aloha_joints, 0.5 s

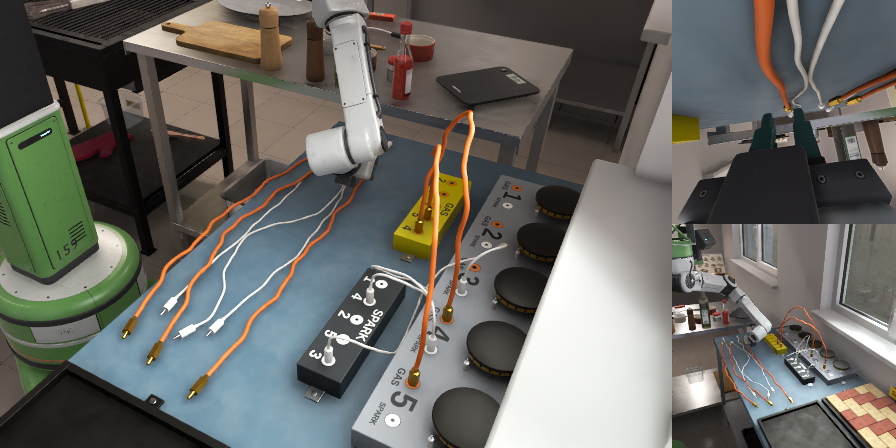R joints -48 77 133 86 -48 -93 25, 696 245 40, -7 78 -62, -100 -9 0, 25. Torso joints 591. Base. Camera 1153 -726 721, -37 70 -61, 88 48 1
[-0.838, 1.340, 2.329, 1.503, -0.839, -1.615, 0.444, 0.26, 0.591, 0.000, 0.000, 0.000]

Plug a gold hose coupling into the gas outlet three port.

[-0.870, 1.274, 2.309, 1.446, -0.770, -1.610, 0.482, 0.26, 0.592, 0.000, 0.000, 0.000]
